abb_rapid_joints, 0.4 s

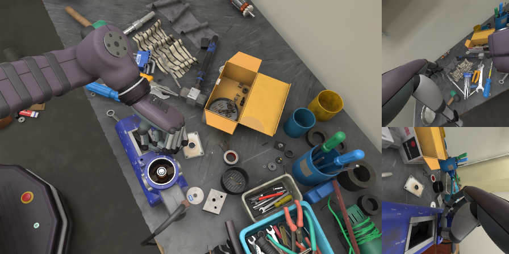R joints -31 51 -18 73 -59 76 64, 697 -208 104, -31 -49 -81, 81 -59 4, 0, tips 17 30 121, 19 49 122, 7 35 72, -9 34 63, -22 33 57. L joints -21 11 6 81 -36 63 29, 610 174 333, 0 0 -100, -100 0 0, 114, tips 15 24 137, 21 -109 141, 4 -109 140, -13 -110 136, -28 -111 118. Torso joints 278. Camera 623 -391 690, 26 33 -91, 87 -49 7
T_ROB_R: MoveAbsJ [-30.5,50.6,-18.4,73.1,-59.0,76.4,64.4], vmax, fine, tool0;
T_ROB_R: g_MoveTo 0.0;
T_ROB_R: Set_thumb [16.9,30.5,120.8];
T_ROB_R: Set_index [18.9,48.9,122.3];
T_ROB_R: Set_middle [7.0,35.4,71.8];
T_ROB_R: Set_ring [-8.9,33.6,63.0];
T_ROB_R: Set_little [-22.1,33.0,56.8];
T_ROB_L: MoveAbsJ [-20.5,11.1,6.0,81.4,-36.2,63.3,29.0], vmax, fine, tool0;
T_ROB_L: g_MoveTo 114.2;
T_ROB_L: Set_thumb [15.0,24.4,137.4];
T_ROB_L: Set_index [21.0,-109.2,140.6];
T_ROB_L: Set_middle [4.0,-109.3,140.5];
T_ROB_L: Set_ring [-12.5,-110.0,135.9];
T_ROB_L: Set_little [-28.1,-111.1,118.1];
Set_torso [277.9];

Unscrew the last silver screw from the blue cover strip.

T_ROB_R: MoveAbsJ [-33.0,36.8,-20.2,96.7,-74.5,51.3,60.2], vmax, fine, tool0;
T_ROB_R: Set_thumb [17.3,35.4,118.7];
T_ROB_R: Set_index [19.2,38.8,117.5];
T_ROB_R: Set_middle [7.1,36.4,66.1];
T_ROB_R: Set_ring [-8.9,35.4,57.8];
T_ROB_R: Set_little [-23.2,34.7,52.7];
T_ROB_L: MoveAbsJ [-20.5,11.2,6.0,81.3,-36.2,63.3,29.0], vmax, fine, tool0;
